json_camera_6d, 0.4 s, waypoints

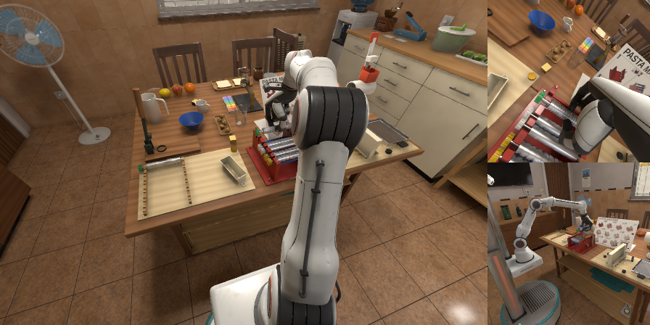R 142 -140 878, 11 88 47, -34 -41 85, 8, tips 25 46 154, 26 87 156, 9 64 89, -14 61 79, -31 59 72. Base. Head -18 46. Camera 675, 0 -70 -72
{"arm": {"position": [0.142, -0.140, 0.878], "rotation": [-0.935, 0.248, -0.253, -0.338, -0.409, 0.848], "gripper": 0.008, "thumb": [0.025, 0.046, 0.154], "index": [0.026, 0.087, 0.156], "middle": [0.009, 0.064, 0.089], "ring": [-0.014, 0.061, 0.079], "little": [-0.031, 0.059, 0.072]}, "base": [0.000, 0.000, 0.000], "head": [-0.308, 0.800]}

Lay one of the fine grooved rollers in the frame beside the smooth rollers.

{"arm": {"position": [0.142, -0.136, 0.882], "rotation": [-0.935, 0.254, -0.247, -0.335, -0.406, 0.850], "gripper": 0.000, "thumb": [0.026, 0.057, 0.150], "index": [0.027, 0.076, 0.151], "middle": [0.009, 0.064, 0.089], "ring": [-0.015, 0.060, 0.080], "little": [-0.031, 0.059, 0.072]}, "base": [0.000, 0.000, 0.000], "head": [-0.306, 0.801]}
